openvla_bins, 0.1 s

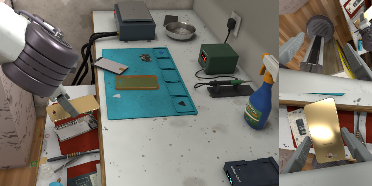R -215 40 879, 33 61 72, 49 54 -68, 77. L -467 -300 745, -5 80 60, 81 38 -44, 104. Camera 676, 5 -80 -60

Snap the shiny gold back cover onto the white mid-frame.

128 128 128 128 128 128 178 128 128 128 128 128 128 255
